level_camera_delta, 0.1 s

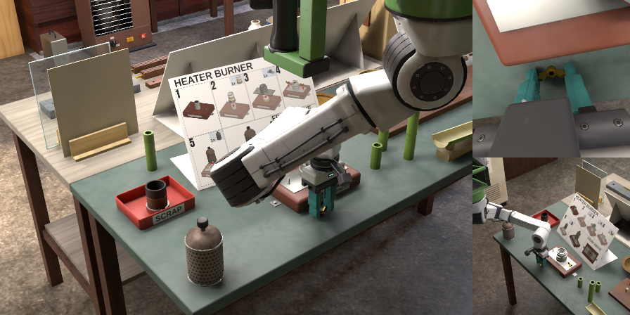R 185 888 1237, 1 100 0, 81 0 59, 36. Base. Camera 911, -1 51 86, 100 3 0

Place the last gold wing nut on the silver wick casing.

R500500500500500500491
